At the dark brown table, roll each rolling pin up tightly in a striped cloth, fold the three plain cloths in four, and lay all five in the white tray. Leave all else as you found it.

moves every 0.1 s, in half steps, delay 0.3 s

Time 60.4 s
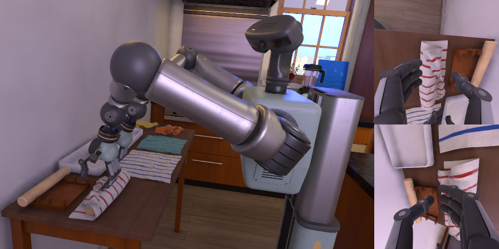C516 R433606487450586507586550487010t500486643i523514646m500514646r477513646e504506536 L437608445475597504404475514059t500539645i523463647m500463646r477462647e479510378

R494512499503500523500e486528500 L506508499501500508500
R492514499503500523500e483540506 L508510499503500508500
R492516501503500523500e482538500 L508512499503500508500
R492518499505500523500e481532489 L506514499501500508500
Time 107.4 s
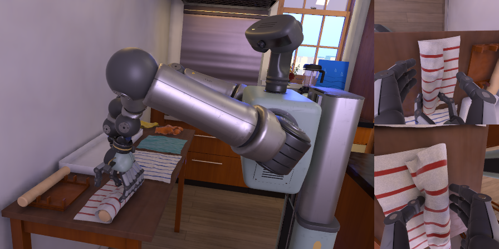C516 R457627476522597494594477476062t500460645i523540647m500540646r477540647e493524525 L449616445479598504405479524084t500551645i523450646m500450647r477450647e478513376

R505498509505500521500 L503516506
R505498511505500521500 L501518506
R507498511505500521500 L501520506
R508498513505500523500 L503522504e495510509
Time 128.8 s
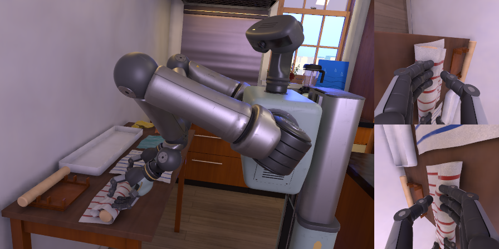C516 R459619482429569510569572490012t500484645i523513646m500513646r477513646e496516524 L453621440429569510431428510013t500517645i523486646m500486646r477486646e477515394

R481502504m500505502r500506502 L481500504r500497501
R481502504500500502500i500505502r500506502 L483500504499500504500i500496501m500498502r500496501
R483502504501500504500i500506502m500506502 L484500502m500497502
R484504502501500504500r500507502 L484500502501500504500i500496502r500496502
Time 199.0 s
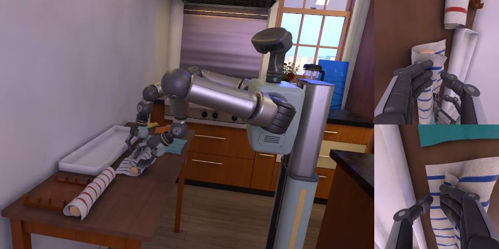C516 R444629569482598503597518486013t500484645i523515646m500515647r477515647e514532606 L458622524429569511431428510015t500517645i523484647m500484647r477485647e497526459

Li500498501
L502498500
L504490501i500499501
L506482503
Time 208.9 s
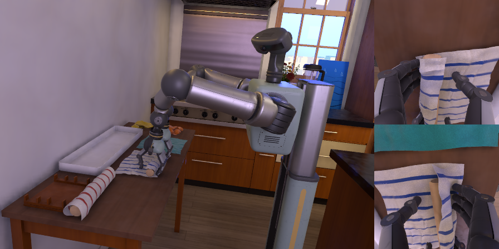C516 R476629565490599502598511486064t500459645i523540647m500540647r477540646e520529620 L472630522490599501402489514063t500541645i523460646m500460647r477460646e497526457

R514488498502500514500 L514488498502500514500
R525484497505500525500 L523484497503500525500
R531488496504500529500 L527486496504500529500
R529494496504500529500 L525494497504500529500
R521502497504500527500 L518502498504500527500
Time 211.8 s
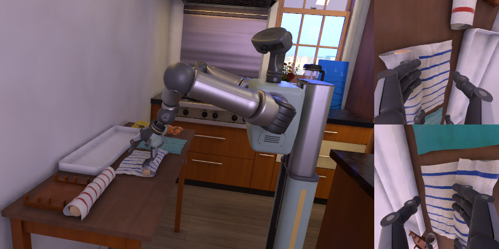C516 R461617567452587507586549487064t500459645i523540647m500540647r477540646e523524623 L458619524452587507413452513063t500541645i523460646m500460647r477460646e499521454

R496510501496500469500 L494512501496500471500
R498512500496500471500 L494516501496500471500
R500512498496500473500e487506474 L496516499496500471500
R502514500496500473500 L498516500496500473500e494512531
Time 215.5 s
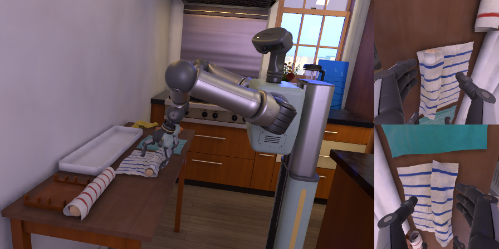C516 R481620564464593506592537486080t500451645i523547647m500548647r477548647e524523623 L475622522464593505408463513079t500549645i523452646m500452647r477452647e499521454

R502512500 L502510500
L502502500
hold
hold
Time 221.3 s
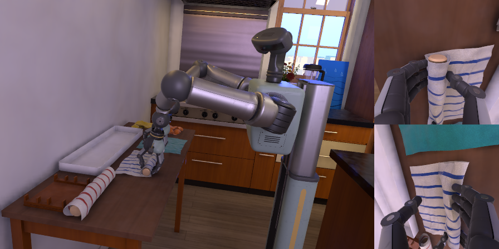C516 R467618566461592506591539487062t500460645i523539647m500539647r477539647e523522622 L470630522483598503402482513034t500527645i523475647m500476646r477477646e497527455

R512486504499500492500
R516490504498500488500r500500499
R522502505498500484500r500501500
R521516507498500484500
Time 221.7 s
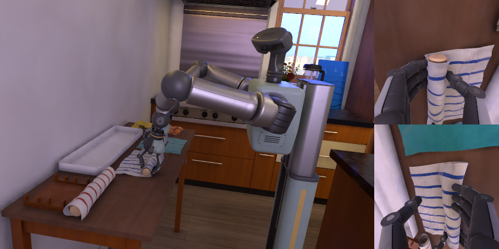C516 R468617566464593505592536487062t500460645i523539647m500539647r477538647e524521623 L470630522483598503402482514034t500527645i523475647m500476646r477477646e497527455

R517526506498500484500
R509530507498500484500r500501500
R503530506498500486500
R501530504498500488500
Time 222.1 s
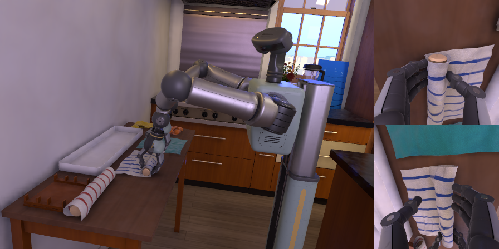C516 R472620568476597504596524486062t500460645i523539647m500539647r477538647e524523624 L470630522483598503403482514034t500527645i523475647m500476646r477477646e497527455

R500526502499500492500
R500516502499500496500
R500506500
R500502500
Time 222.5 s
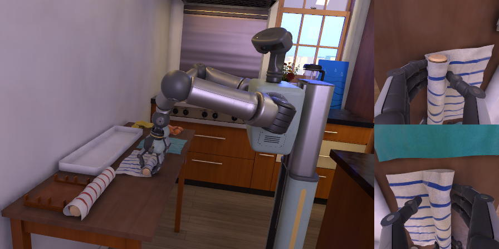C516 R472627569486599502598515486062t500460645i523539647m500539647r477539647e522528623 L470630522483598503403482514034t500527645i523475647m500476646r477477646e497527455

hold
hold
hold
Rt500504500i500496500m500496500r500497500
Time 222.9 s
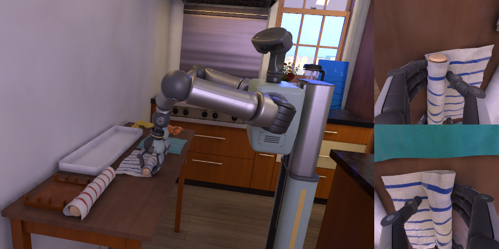C516 R472628569486599502598514486062t500460645i523539647m500539647r477539647e522528623 L470630522483598503403482514034t500527645i523475647m500476646r477477646e497527455

Rt500507500i500493500m500493500r500493500
Rt500510500i500490500m500490500r500490500
Rt500512500i500489500m500489500r500488500
Rt500512500i500488500m500488500r500488500
Rt500512500i500487500m500488500r500488500 Li500510498
Rt500503499i500498499m500498499r500497499
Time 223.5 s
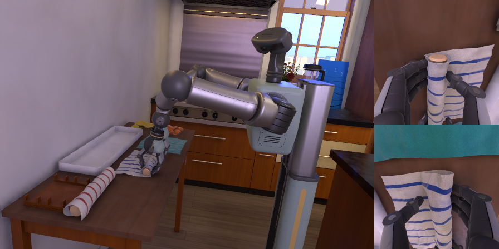C516 R472628569486599502598514486048t500466645i523532647m500532647r477533647e522528623 L470630522483598503403482514034t500527645i523475647m500476646r477477646e497527455

Rt500510497i500495498m500494498r500493498
Rt500517494i500491497m500490497r500490497
Rt500518494r500488497
hold
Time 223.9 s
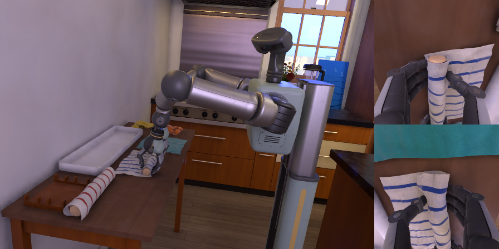C516 R472628569486599502598514486036t500473645i523524647m500526647r477527647e522528623 L470630522483598503402482513034t500527645i523475647m500476646r477478646e497527455

R502498498
hold
Rm500489497
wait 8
R500496500501500492500 L500500500497502492500
R498494500498500486500 L498498500496502483500
R494494501498500484500 L496498499496500481500
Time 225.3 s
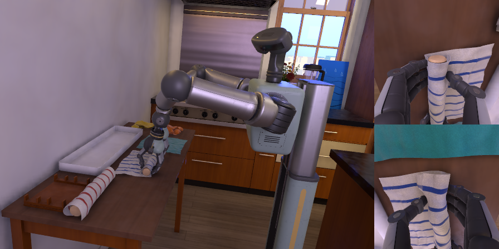C516 R472628569486599502598514486035t500473645i523524647m500526647r477527647e522528623 L470630522483598503403482513034t500527645i523475647m500476646r477478646e497527455

R494494501498500484500 L496498499498500482500
R496494501498500484500 L496498499496502481500
R496494501498502484500 L496498499496502481500
R494496501498502484500 L494498499496500481500
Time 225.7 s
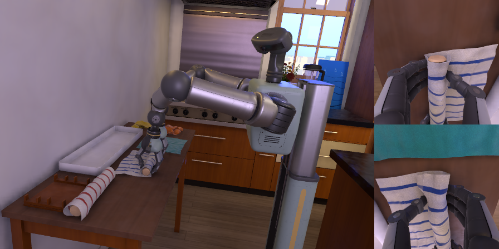C516 R471628569496600501599504486035t500473645i523524647m500526647r477527647e520529619 L469629522494600501401493514034t500527645i523475647m500476646r477478646e497527458

R494496501496500483500e487502464 L496498499496500481500
R496498501496500483500 L496500499498502484500e499502540
R496496501498500484500e486500456 L496500499498502484500
R496498501498500484500 L496502499496500481500
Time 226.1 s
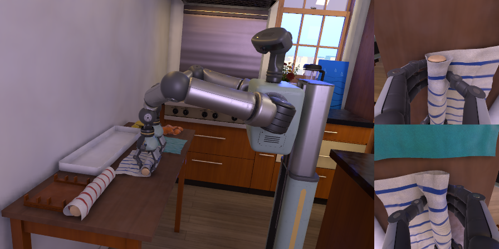C516 R470627569510600499599490486035t500473645i523524647m500526647r477527647e517529612 L468629523508600499401508514034t500527645i523475647m500476646r477478646e496529464

R494500501498500484500e485504444 L496504499496500481500
R496502503498500484500 L496506499496502481500e503512555
R494498501498500486500 L496506497496502481500
R496502503498502484500e487520432 L498508498496500481500m500510498e507518568
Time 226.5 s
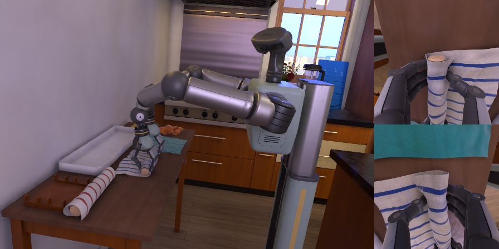C516 R469628569523597497596477487035t500473645i523524647m500526647r477527647e514530603 L466629523521598497403522513033t500527645i523475647m500476646r477477646e496530473

R496502501498502486500 L498510500498500484500e509518566
R496498499499500492500 L498508498e508514545
L502506498e503514521
L504506499500502500500e501512510
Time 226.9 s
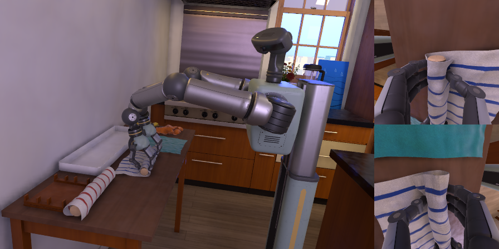C516 R468628569535594495593465487035t500473645i523524647m500526647r477527647e511533590 L465629523535594495407535513033t500527645i523474647m500475647r477477646e498531485

hold
hold
R506498499 L508504497
R512498498 L512502498
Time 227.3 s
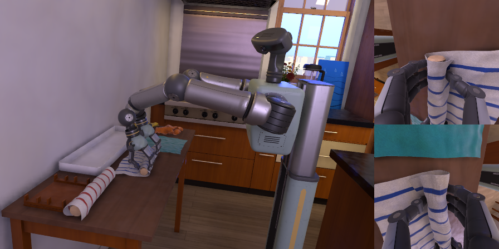C516 R467628569537593495592462487035t500473645i523524647m500526647r477527647e511533588 L465629523537593495408538513033t500526645i523474647m500475647r477477646e498532487

R520498499 L519502496
R525498497 L523502497
R529498498 L525502495
R529498496 L525500495
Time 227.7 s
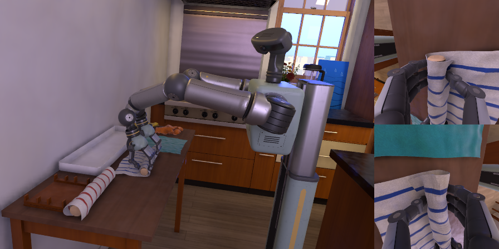C516 R469628569537593495592463487035t500473645i523524647m500526647r477527647e512532591 L466629523537593495408537513033t500526645i523474647m500475647r477477646e498531485

R529498496 L525502495
R529498496i500490497 L525500497
R531498496 L525500497
R529496496 L525500497
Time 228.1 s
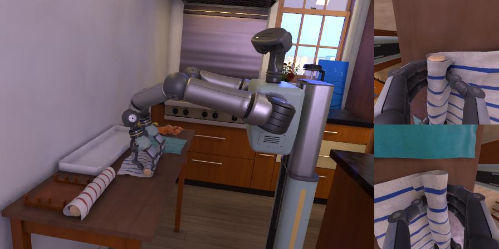C516 R474628568537593495592463487035t500473645i523524647m500526647r477527647e513530598 L470629522537593495408537513033t500526645i523475647m500475647r477477647e497530480

R527496496 L521498497
R523496495 L518498498
R514498498 L512500498
hold
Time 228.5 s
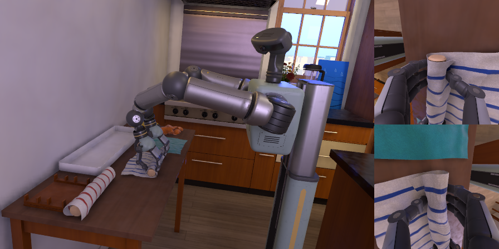C516 R479628568537593495592463487034t500473645i523524647m500525647r477526647e514529604 L475629522537593495408537513033t500526645i523475647m500475647r477477647e496529475

hold
hold
hold
hold
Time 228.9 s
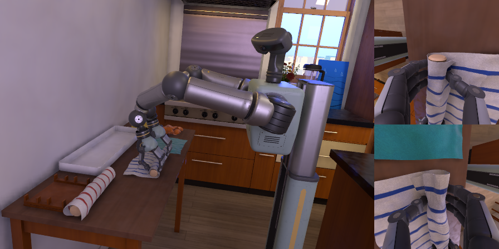C516 R481628567537593495592463487034t500473645i523524647m500525647r477525647e515529605 L476629521537593495408538513032t500526645i523475647m500475647r477477647e496529474

R504500499
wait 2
R502494500498500498500 L502496500500500498500
R502488500499500496500e497492479 L500490500499500496500e503494521
R500484500499500494500e496486469 L498488500499500494500e504492529
R498484500499500492500t500516495i500492498e493490461 L498486500499500492500e507490535
R496486501499500492500t500508498i500496499m500495499r500496499e494496457 L498488500499500492500t500490497i500507498m500507498e505498539
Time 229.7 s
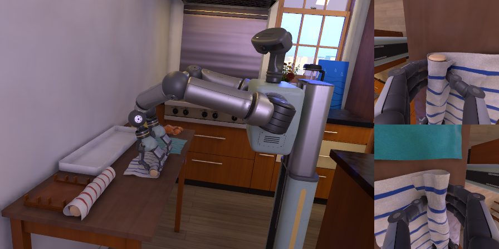C516 R481627568538592495591461487031t500475645i523522646m500524647r477524647e515528604 L476628521539592495409539513030t500525645i523476647m500476647r477477647e497528476

R496486499499500492500t500502500i500498500e493498459 L496488499499500492500t500497500i500503499m500504499r500502500
R498490500t500501501i500498500m500498500r500499500 Li500501500r500501500
Rt500502500i500497500r500498500 Lt500500501i500501500m500502500r500501500
R504498501t500503500i500497500m500497500r500497500 L504498499t500498500i500502500m500502500r500502500
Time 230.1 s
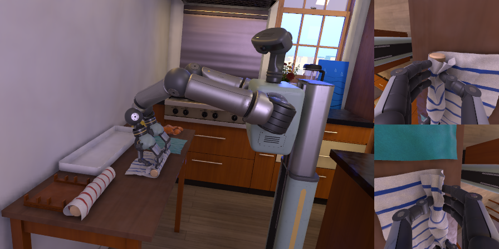C516 R480624568544589494588455487013t500487641i523517645m500517645r477517645e514526597 L475625522544590494411545513013t500513641i523483645m500483645r477484645e498527482

Rt500504499i500497500m500497500r500497500 Lt500496499i500503500m500503500r500503500
Rt500504499i500497500m500497500r500497500 Lt500496499i500503500m500503500r500503500
Rt500501500i500498500m500498500r500499500 Lm500503500
Rt500498502i500500501m500500501r500500501 Lt500499500m500501500
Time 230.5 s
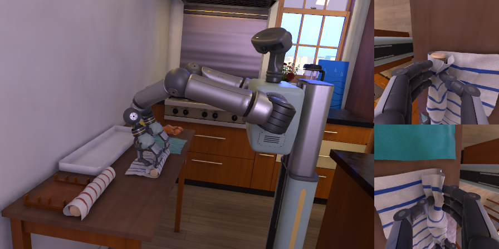C516 R480623568545589494588455487008t500489642i523514645m500515645r477515645e514525596 L475625522545589494412545513011t500513642i523484645m500485645r477485645e498527482

Rt500496502 Lt500501501
Rt500496502r500501501 Lt500503502i500499501r500499501
Lt500503502m500499501
Rt500498501 Lt500503502
Rt500498501i500501500m500501500
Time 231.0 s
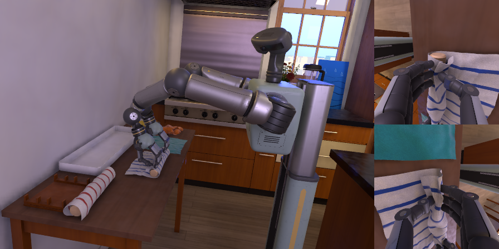C516 R480624568545589494588455487009t500488643i523513646m500514646r477515646e514525596 L475625522545589494412545513008t500512642i523486645m500486645r477487645e498527483

Lt500502501
Rt500498501
Rr500501501
hold
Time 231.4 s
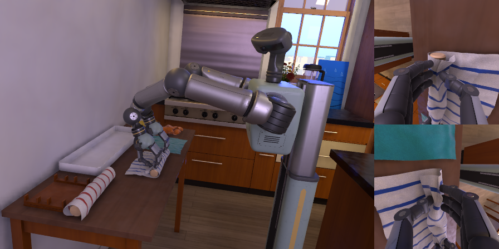C516 R480624568545589494588455487012t500485644i523514646m500515646r477515646e514525596 L475625522545589494412545513012t500515644i523485646m500485646r477486646e498527483

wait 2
R500500498501500504500t500496501i500504501m500504501r500503500 L500500500499500506500t500504501i500496501m500497501r500496501
R497502496501500510500t500484502i500515502m500515502r500515501 L498500500500500512500t500516502i500485502m500485502r500485502
R501502496502500516500t500473501i500523501m500526501r500525500 L500500498502500514500t500527501i500477501m500478501r500477501
R504500499502500518500t500473500i500523501m500526500r500526500 L504500499504500517500t500528500i500477500m500478500r500477500
R504498499502500518500t500480499i500519499 L506498501504500519500i500482499m500481499r500481499
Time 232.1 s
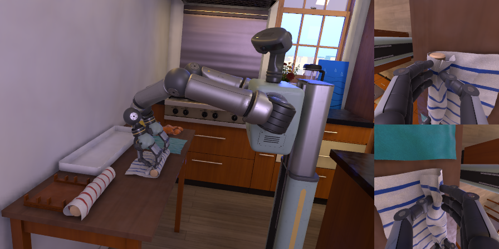C516 R480624567543590494589457487016t500483645i523516646m500517646r477517647e514525598 L474625522542591494410542513015t500517645i523483647m500483647r477484647e498526480

R504498499504500519500r500509499 L506496501504500519500
R504500499504500519500 L506496499504500519500m500494499
R506498499502500516500 L506498497502500518500
R506498499502500516500 L506500499502500516500
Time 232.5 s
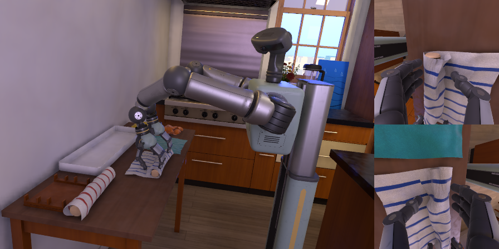C516 R479624567530595496594470486068t500457646i523541647m500543647r477543647e517523607 L474626522530595496406531514066t500543646i523459647m500459648r477459647e497523471

R506500501502500514500 L508500501502500514500
R508502499502500512500 L508500499502500514500
R510504497502500512500 L508502499502500514500
R510506497500500512500 L510504497502500512500
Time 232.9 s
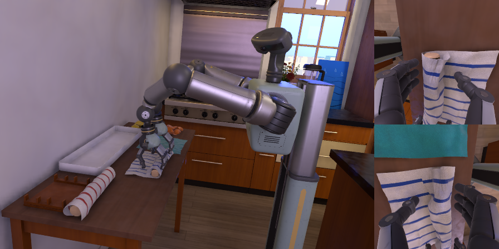C516 R480624567517598498597483486073t500454645i523545647m500545647r477545647e519521613 L475626521518598497403518514073t500546645i523456647m500456647r477455647e498522464

R510506499501500510500 L512506498503500508500
R512508500501500508500 L510508499503498508500
R510510497501500508500 L510510499501500508500
R508510497501500508500 L508510499501500506500
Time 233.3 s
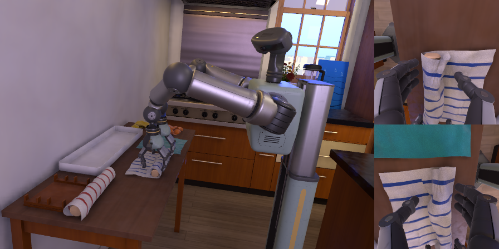C516 R481626567508600499599492486073t500454645i523545647m500545647r477545647e521521617 L476627521508600499401508515073t500546645i523456647m500455647r477455647e498521460

R508510499501500506500 L506510499501500506500
R506510501501500504500 L504510499
R502508500499500504500 L504508499499500504500
R500506500 L502506500
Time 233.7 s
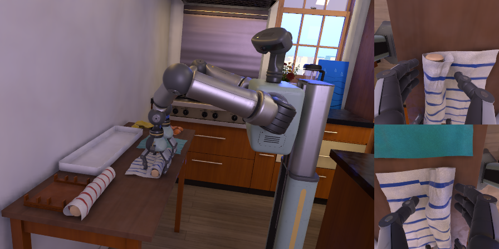C516 R483628566502600500599498486073t500454645i523545647m500545647r477545647e522522619 L478629521503600500401503514073t500546645i523456647m500455647r477455647e498522459

R500506500 L502506500
hold
hold
hold
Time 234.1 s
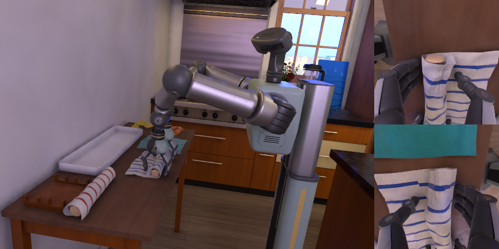C516 R483630567500600500599500486073t500454645i523545647m500545647r477545647e522523619 L478631521500600500401500514073t500546645i523456647m500455647r477455647e498523459

hold
hold
hold
R500496500
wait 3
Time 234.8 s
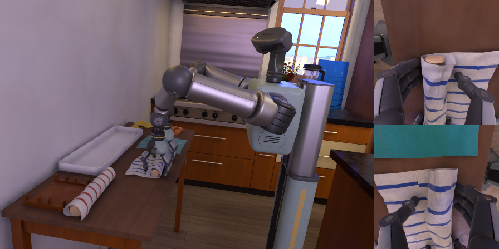C516 R482630567500600500599500486073t500454645i523545647m500545647r477545647e521523619 L478632521500600500401500514073t500546645i523456647m500455647r477455647e498523459

R503500496t500503500i500497500m500497500r500497500 Lt500497500i500503500m500503500r500503500
R503500494t500507500i500493500m500493500r500493500 L502502498t500493500i500507500m500507500r500507500
R501500494t500510500i500490500m500490500r500490500 Lt500490500i500510500m500510500r500510500
R501500494t500512500i500489500m500489500r500488500 Lt500488500i500512500m500511500r500511500
R503500492t500512500i500488500m500488500r500488500 L502500498t500488500i500512500m500512500r500512500
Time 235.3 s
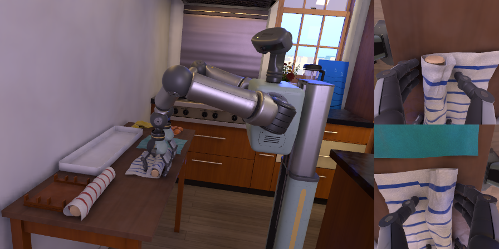C516 R482630566500600500599500486072t500454645i523544647m500544647r477544647e521523619 L478632521500600500401500514071t500546645i523457647m500457647r477456647e498523459

R503500492t500512500i500488500m500488500r500488500 L504500499t500488500i500512500m500512500r500512500
Rt500512500i500488500m500488500r500488500 Lt500488500i500512500m500512500r500512500
Rt500512500i500489500m500489500r500489500 Lt500488500i500511500m500511500r500511500
Rt500506498i500497499m500496499r500497499 Lt500493498i500503499m500503499r500503499
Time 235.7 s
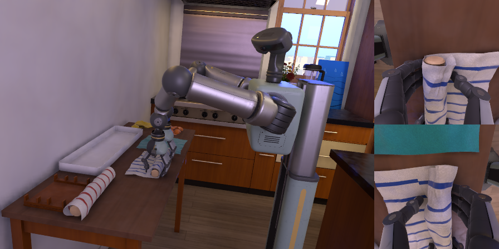C516 R482631565500600500599500486047t500467645i523531647m500531647r477531647e521523618 L478632521500600500401500514047t500534645i523469647m500469647r477469647e498524459

Rt500513496i500493498m500493498r500493498 Lt500486496i500508498m500506498r500506498
Rt500519494i500490497m500490497r500489497 Lt500480493i500511497m500510497r500509497
Rt500518494 Lt500481494r500509498
Rt500496501i500500501m500499500r500499500 Li500508498
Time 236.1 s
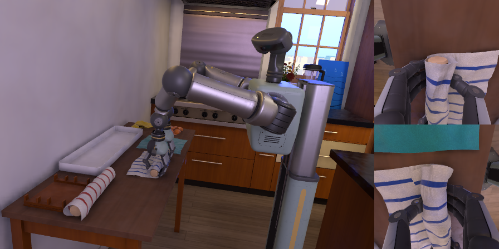C516 R482631564500600500599500486033t500473646i523523647m500524647r477525647e521523618 L478632521500600500401500514033t500528646i523475647m500477647r477478647e498524459

Rt500498501i500501500 Lt500491497i500507498m500506499r500505499
Rt500503500i500499500m500498500r500498500 Lm500505499r500504499
Rt500511496i500494498m500494498r500494498 Lt500497500i500504500m500503500r500503500
Rt500513495i500493498m500492498r500493498 Lt500500501i500502500m500501500r500501500
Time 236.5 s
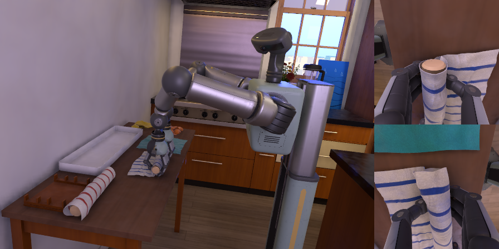C516 R482631565500600500599500486019t500482643i523518646m500518646r477519646e521523618 L478632521500600500401500514010t500512641i523484645m500485645r477485645e498524459

Rt500511496 Lt500503502i500501501m500499501r500500501
Rt500505499i500497499m500497499r500497499 Lt500503502r500499501
Rt500498502i500500501m500500501r500500501 Lt500503502i500500501
Rt500496503i500501501 Lt500503502
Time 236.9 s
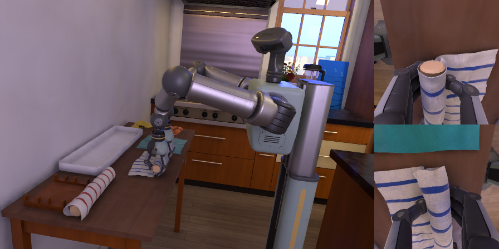C516 R482631565500600500599500486010t500487641i523515645m500515645r477516645e521523618 L478632521500600500401500514006t500511642i523486645m500487645r477487645e498524459

Rt500494503i500502501m500502501r500502501
Ri500502501r500501501
Ri500501501
Lt500501500m500500501
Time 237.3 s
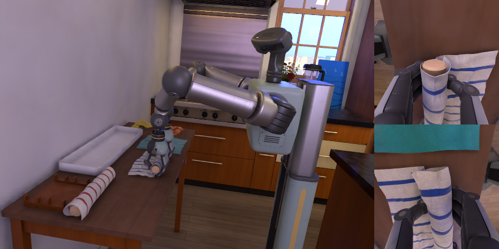C516 R482631565500600500599500486011t500487643i523514646m500515646r477516646e521523618 L478632521500600500401500514010t500515644i523486646m500486646r477486646e498524459

Rm500499500
hold
Lr500499501
hold
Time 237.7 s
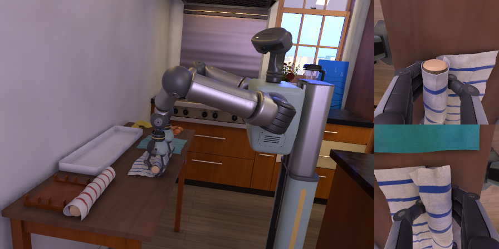C516 R482631565500600500599500486016t500483645i523516647m500516646r477517647e521523618 L478632521500600500401500514012t500516644i523486647m500486646r477486646e498524459

L504496501
hold
hold
hold
R498496500501500496500t500499500i500501500m500501500r500501500 L496498499501500496500t500501500i500499500m500498500r500499500
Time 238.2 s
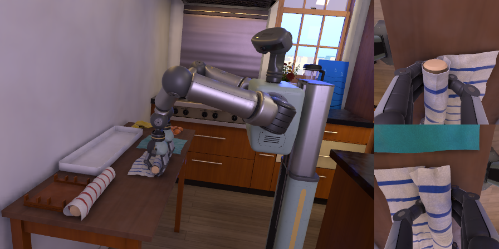C516 R482631565500600500599500486016t500483645i523516647m500516647r477517647e521523618 L478632521500600500401500514013t500517644i523486647m500486647r477485647e498524459

R494496501499500492500t500493500i500507500m500506500r500506500 L492496501499500492500t500507500i500493500m500492500r500493500
R492496501499500490500t500487500i500513500m500513500r500512500 L492496501497500490500t500514500i500486500m500485500r500486500
R492496501500500488500t500486500i500514500m500513500r500513500 L492496501498500488500t500514500i500485500m500485500r500485500
R494496501497500490500t500488500m500511500 L494496501499500490500t500513500i500487500
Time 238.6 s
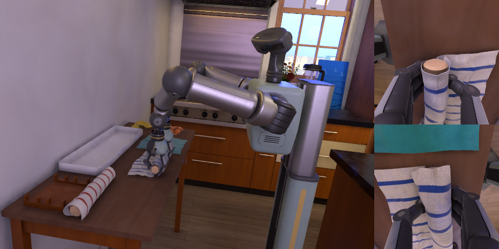C516 R482630565503600500599497486019t500481645i523517647m500518647r477518647e520524617 L477632521503600500401503514016t500518645i523484647m500484647r477484647e498524459

R496496501497500492500t500494500i500505500m500505500 L494496499499500492500t500507500i500494500
R496496501499500492500 L494496499499500492500t500503500
R494496499501500494500t500498500 L494496501499500492500
R494496499501500494500t500499500 L494498501499500494500i500501500
